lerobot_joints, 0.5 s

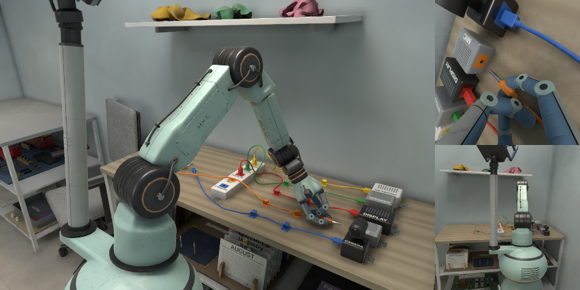R joints 14 36 109 -71 41 -43, 425 -283 24, -2 -66 -75, -2 75 -66, 19, tips 0 28 102, 12 -1 143, -12 -1 143. Torso joints 228. Base. Camera -431 -518 622, 73 57 -37, 60 -80 -3
{"j1.pos": 14.1, "j2.pos": 36.0, "j3.pos": 108.5, "j4.pos": -70.6, "j5.pos": 40.5, "j6.pos": -42.8, "grip.pos": 13, "thumb_x.pos": 0.0, "thumb_y.pos": 28.1, "thumb_z.pos": 101.9, "index_x.pos": 11.9, "index_y.pos": -0.8, "index_z.pos": 142.5, "middle_x.pos": -12.0, "middle_y.pos": -0.5, "middle_z.pos": 142.8, "t1.pos": 228.2, "forward.pos": 0.0, "left.pos": 0.0, "turn_left.pos": 0.0}

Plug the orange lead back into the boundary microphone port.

{"j1.pos": 15.9, "j2.pos": 35.8, "j3.pos": 107.8, "j4.pos": -70.2, "j5.pos": 39.5, "j6.pos": -44.9, "grip.pos": 11, "thumb_x.pos": 0.0, "thumb_y.pos": 27.8, "thumb_z.pos": 101.5, "index_x.pos": -9.2, "index_y.pos": -2.4, "index_z.pos": 131.4, "middle_x.pos": 9.8, "middle_y.pos": -2.6, "middle_z.pos": 130.6, "t1.pos": 228.3, "forward.pos": 0.0, "left.pos": 0.0, "turn_left.pos": 0.0}
